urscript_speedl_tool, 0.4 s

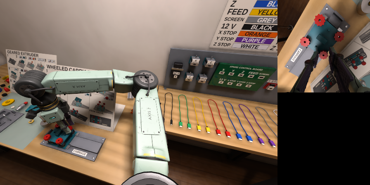R -331 448 276, 0 100 0, -39 0 92, 29. Base. Camera 523, 0 65 76, 100 0 0

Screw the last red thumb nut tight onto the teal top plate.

speedl(in_tool([-0.001, 0.000, -0.001, 0.00, 0.00, -0.51]), a=5)
rq_move(223)
set_base([0.000, 0.000, 0.000])
